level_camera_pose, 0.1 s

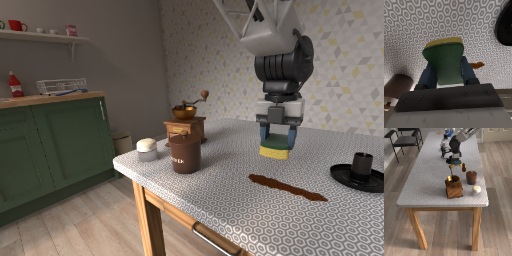R 204 170 434, 0 100 1, 81 0 -59, 49. Camera 249, -2 27 96, 100 6 0
R551542359500600501581500441049

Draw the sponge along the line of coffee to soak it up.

R540545353500600500577500436047
